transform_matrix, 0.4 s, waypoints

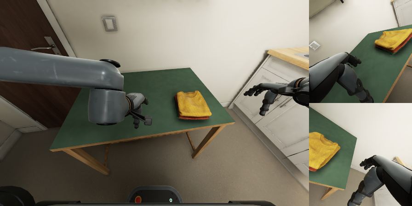R 462 -462 180, 4 0 -100, 99 -12 4, 96, tips 17 -13 122, 29 106 123, 6 107 125, -18 107 121. L 409 60 171, 14 -3 -99, -97 20 -15, 96, tips 17 13 122, 29 -105 124, 6 -107 125, -18 -107 121. Base. Head 0 46. Camera 131 0 517, 70 0 -72, 0 -100 0
right matrix: 0.123 0.992 0.038 0.462 0.992 -0.123 0.001 -0.462 0.006 0.037 -0.999 0.180; gripper: 0.096; thumb: 0.017 -0.013 0.122; index: 0.029 0.106 0.123; middle: 0.006 0.107 0.125; ring: -0.018 0.107 0.121
left matrix: -0.205 -0.968 0.144 0.409 -0.979 0.202 -0.033 0.060 0.003 -0.147 -0.989 0.171; gripper: 0.096; thumb: 0.017 0.013 0.122; index: 0.029 -0.105 0.124; middle: 0.006 -0.107 0.125; ring: -0.018 -0.107 0.121
base: 0.000 0.000 0.000
head: 0.001 0.800

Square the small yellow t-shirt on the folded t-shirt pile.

done
